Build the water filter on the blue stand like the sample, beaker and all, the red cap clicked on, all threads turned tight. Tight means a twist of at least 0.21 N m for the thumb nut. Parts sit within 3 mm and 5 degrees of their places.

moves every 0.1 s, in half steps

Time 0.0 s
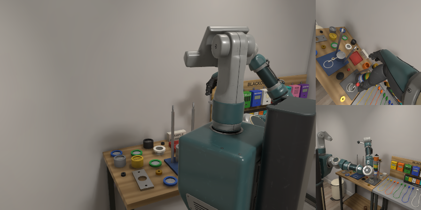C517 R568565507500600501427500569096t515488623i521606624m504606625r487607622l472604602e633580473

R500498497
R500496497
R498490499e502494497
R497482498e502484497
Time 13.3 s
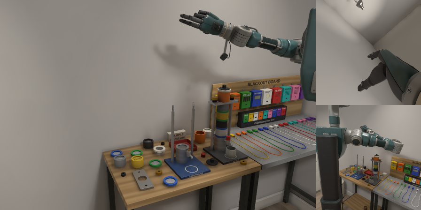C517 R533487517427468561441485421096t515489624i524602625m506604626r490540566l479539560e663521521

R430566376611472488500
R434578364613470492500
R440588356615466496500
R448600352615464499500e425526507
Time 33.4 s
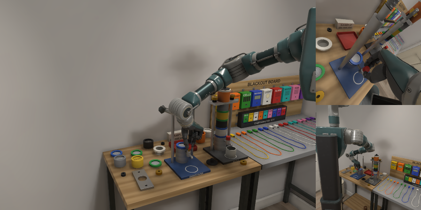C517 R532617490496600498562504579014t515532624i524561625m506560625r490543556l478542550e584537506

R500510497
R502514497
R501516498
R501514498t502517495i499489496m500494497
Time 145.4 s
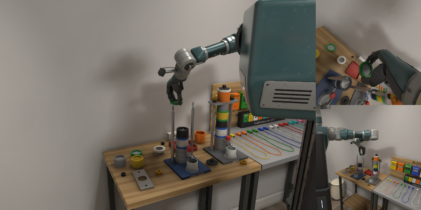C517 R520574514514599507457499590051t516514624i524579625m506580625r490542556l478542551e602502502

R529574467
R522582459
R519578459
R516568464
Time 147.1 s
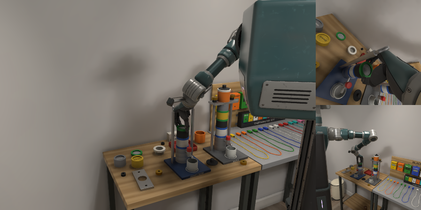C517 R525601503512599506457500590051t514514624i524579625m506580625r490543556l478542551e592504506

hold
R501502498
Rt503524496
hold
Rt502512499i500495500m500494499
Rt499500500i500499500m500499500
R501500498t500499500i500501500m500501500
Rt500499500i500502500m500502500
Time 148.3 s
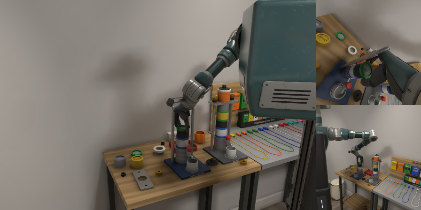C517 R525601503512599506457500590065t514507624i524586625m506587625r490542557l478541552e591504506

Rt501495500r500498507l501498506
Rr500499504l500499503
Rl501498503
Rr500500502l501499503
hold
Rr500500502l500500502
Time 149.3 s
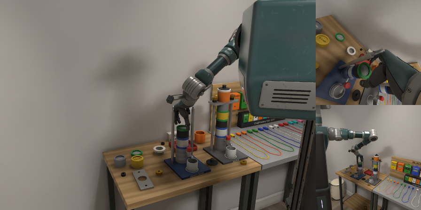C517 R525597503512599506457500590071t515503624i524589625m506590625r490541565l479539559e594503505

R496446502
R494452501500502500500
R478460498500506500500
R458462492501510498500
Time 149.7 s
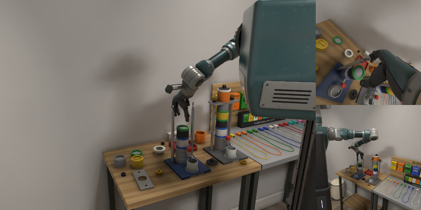C517 R524587504512599506458500591071t515503624i524589625m506590625r490541565l479539559e598501504

R439466487500512497500
R430474486500514497500
R429486487500512500500
R431498487
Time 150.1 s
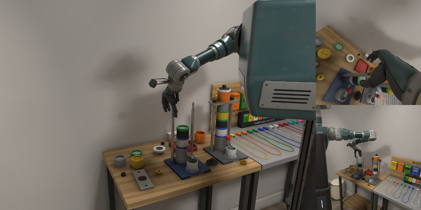C517 R510582502513599504466500594071t515503624i524589625m506590625r490541565l479539559e584506507

R430516488
R423532491
R416552490e399526499
R409568489
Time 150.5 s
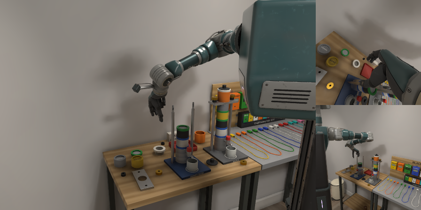C517 R495588500514599504467501594071t515503624i524589625m506590625r490541565l479539560e567511509

R412582489502508501500
R423594488501522498500
R436594488501530498500
R450584489500532500500
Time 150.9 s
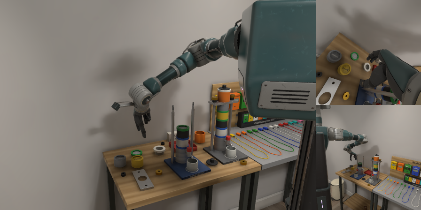C517 R478606498515599502479502598071t515503624i524590625m506590625r490541565l479539560e544520503

R466572491502526501500
R482560494502518501500
R491558495
R498564496500504500500
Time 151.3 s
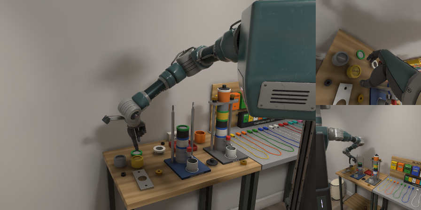C517 R473620497516599499493502600071t515503624i524590625m506590625r490541565l479539560e534529497

R501562498
R501548498
R501528498
R502512497
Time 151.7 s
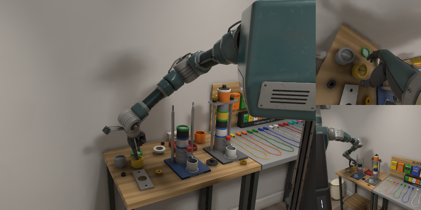C517 R473630497516599499494502600071t515503624i524590625m506590625r490541565l479539560e531534494

hold
hold
hold
R500514497
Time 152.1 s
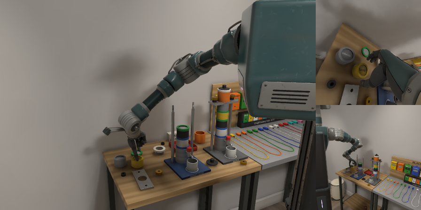C517 R473631497516599499494502600071t515503624i524590625m506590625r490541565l479539560e531534494

R500528497
R501536498
R501530498
R502518497
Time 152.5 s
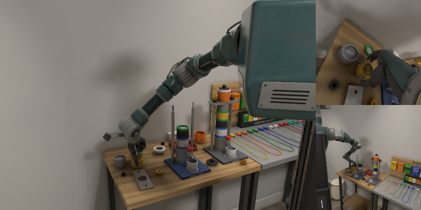C517 R473638497516599499494502600071t515503624i524590625m506590625r490541565l479539560e530538491

hold
hold
hold
Rt500506500i499495500m500495500
hold
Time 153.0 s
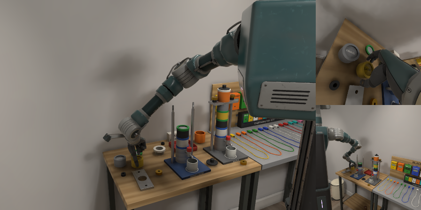C517 R473638497516599499494502600066t515506624i524587625m506587625r490541565l479539560e529538491

Ri500495500m500495500
Rt500505500i500495500m500495500
Rt500505500i500495500m500495500
Ri500495500m500495500
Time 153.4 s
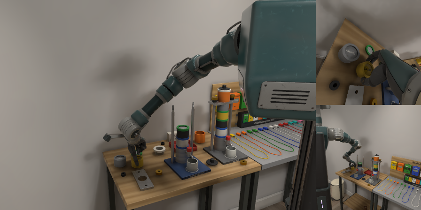C517 R473638497516599499494502600054t515512624i524581625m506581625r490541565l479539560e529538491

Rt500504500i500495500m500495500
Rt500499500i500495500m500495500
Rt500504500i500498500m500498500
Rt501517498i499494499m500494498r500500498l500501498
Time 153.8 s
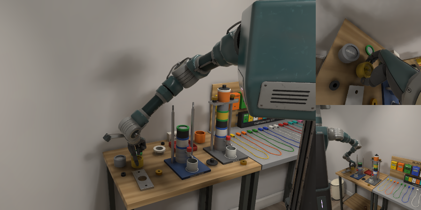C517 R473638497516599499494502600052t515511624i524578625m506578625r490541565l479539559e529538491

Rt502529495i499490498m500490497r500500497l501500497
Rt502530494i499487498m500488497l501500497
R501492498t502530493i499484497m500485496r500500497l501501497
R501482498r500500497l501500497
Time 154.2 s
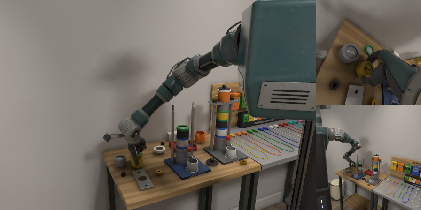C517 R473637497516599499494502600048t515515624i524578625m506578625r490541562l479540556e530538491

R501460498l500500498
R501436498r500500497l500500498
R500408500
R502384501
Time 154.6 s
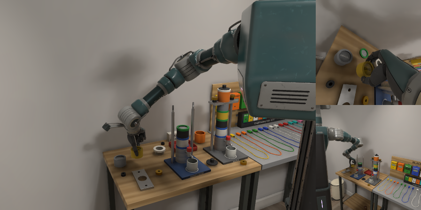C517 R473623497516599499493502600048t515515624i524578625m506578625r491541559l479540553e532532495

R502370501r499501498l500501498
R502368501
R508382503500496500500
R519402512500492500500r500501499l500501499
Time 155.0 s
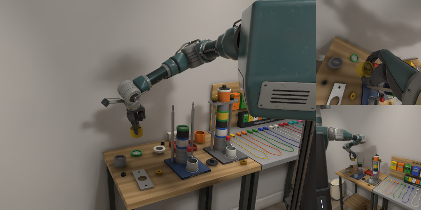C517 R474598498515599500491501600048t515515624i524578625m506578625r490541557l478541552e539520502

R539426525500486500500
R557446537500478500500
R580460547500472500500
R599466555500468500500
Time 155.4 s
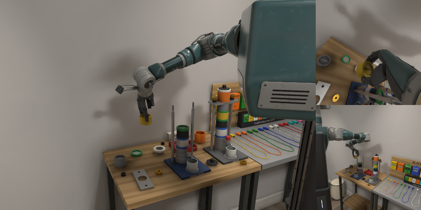C517 R486588507514599503476501597048t515515624i524578625m506578625r490542556l478541551e556513507

R612468555500470500500
R617470549501472498500
R612478532500478497500
R600486512498486499500
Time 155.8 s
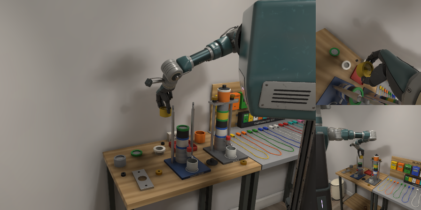C517 R509583516514599506458500591048t515515624i524578625m506578625r490542556l478541551e586505507

R583498492500494500500
R569508470500498500500
R556518455
R543524442
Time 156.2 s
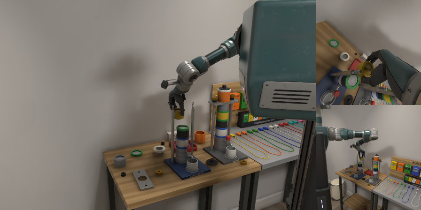C517 R522585510514599507457500590048t515515624i524578625m506578625r490542556l478541551e599501503

R529530444
R517530460
R509522479
R505510491
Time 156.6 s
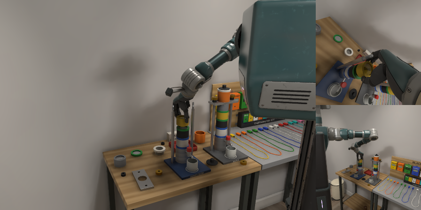C517 R525590504514599506457500590048t515515624i524578625m506578625r490542556l478541551e597501504

hold
hold
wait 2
R500500497
R501508496
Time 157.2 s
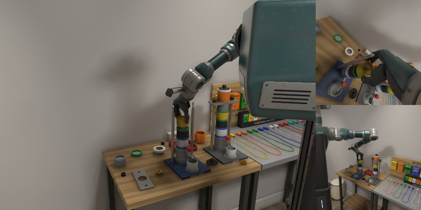C517 R525591503514599506457500590048t515515624i524578625m506578625r490542556l478541551e597502504

R502514497
R502516497
R501514498
R500512497
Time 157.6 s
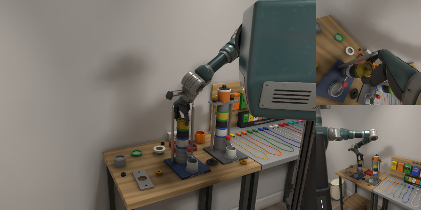C517 R525594503514599506457500590048t515515624i524578625m506578625r490542556l478541551e595502505

hold
Rt504530493r500501499
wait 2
R502502497t502515498i499492499m500493499
R502500497t499500500i500499500m500499500r500499500
R501500498t500499500i500501500m500501500
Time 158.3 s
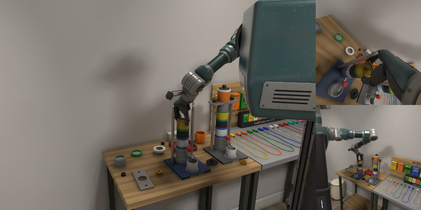C517 R525594503514599506457500590050t515514624i524578625m506578625r490543556l478541551e595502505

Rt500499500i500502500m500502500
R501500496t500499500i500502500m500502500
R501496496t500498500i500503500m500503500
R498482499t500492500i500508500m500508500r500498502l500499503e518500496
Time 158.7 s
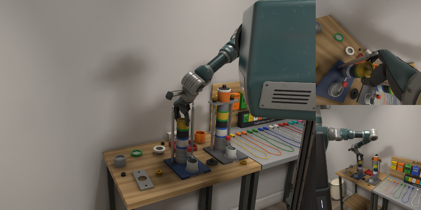C517 R525594503514599506457501590055t514511624i524581625m506581625r490542556l478541551e595502505

R496466505t500490500i500511500m500511500r500499506
R491458518t500493500i500508500m500508500r500499505l501498506
R486458530
R479460542r500500502l500500503
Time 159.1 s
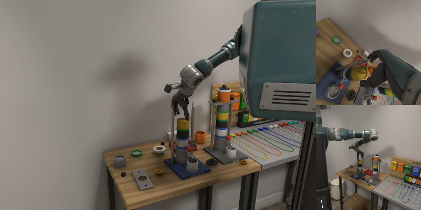C517 R524586507514599506457500590073t514503624i524591625m506591625r490540561l479539556e599502503

R476466547t501500500r500500502l500500502
R471480541502502501500r500500502l500500502
R462496532500506503500r500500502
R442516525500514503500r500500502
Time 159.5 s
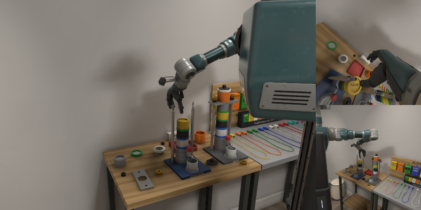C517 R518582515513599506458500591073t515503624i524591625m506591625r490540564l478539559e597502504

R423532526500520503500r500500502
R406548525499526504500
R398556526499530504500r500500501l500500501e371532518
R395562524499534504500
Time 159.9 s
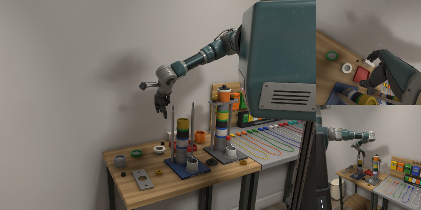C517 R500591521512599502475501597073t515503624i524591625m506591625r490540566l478539559e576509508

R397566521502538507500
R409580515501544508500
R419586510501548511500
R431590504501550511500
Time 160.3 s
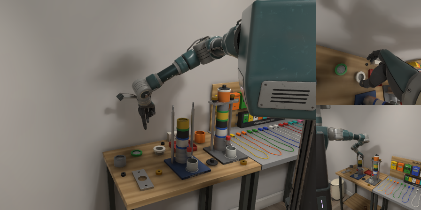C517 R480607525507600498504502600073t515503624i524591625m506591625r490540566l478539560e549518505

R443592498503548510500
R461582495503536505500
R475572493502522504500
R489566494502510504500
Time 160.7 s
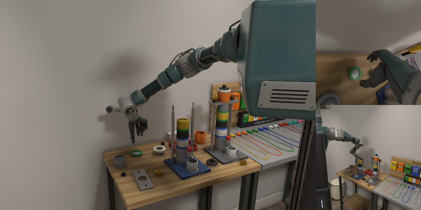C517 R470624524502600497530503595073t515503624i524591625m506591625r490540566l478539560e532530496

R497568495502504501500
R501556496
R501540496
R502518497
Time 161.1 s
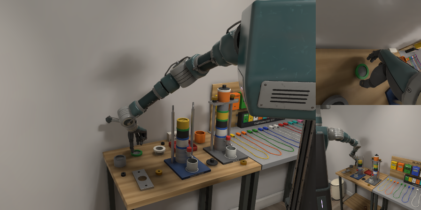C517 R470636524502600497532502595073t515503624i524591625m506591625r490540566l478539560e528538490

hold
hold
hold
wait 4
R502510497
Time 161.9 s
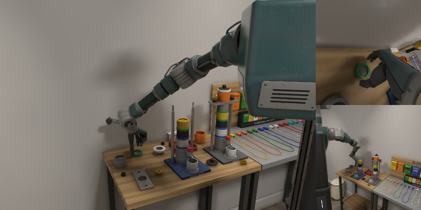C517 R470637524502600497532502595073t515503624i524591625m506591625r490540566l478539560e527539489

R502522497
R502528497
R502524497
R502512497500500503500
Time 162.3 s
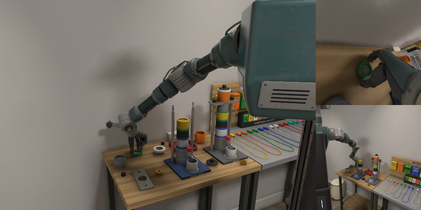C517 R470642524502600497532502595073t515503624i524591625m506591625r490540566l478539560e525542486

hold
R504498498
hold
hold
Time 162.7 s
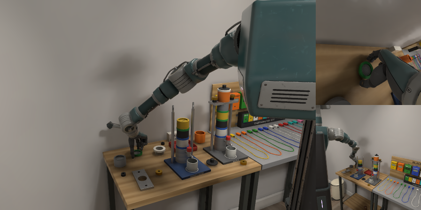C517 R470643524501600497532503595073t515503624i524591625m506591625r490540566l478539560e526542486

hold
Rt500503500i499496500m500497500
Rt500505500i499494500m500495500
Rt500505500i500494500m500495500
Rt500505500i500494500m500495500
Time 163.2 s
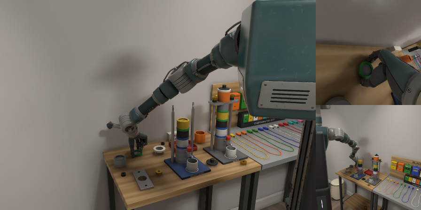C517 R470643524501600497532503595063t515507624i524585625m506586625r490540566l478539560e526542486

Rt500505500i500494500m500495500
Ri500495500m500495500
Rt500504500i500495500m500495500
Rt500499500i500500501m500495500
Rm500495500
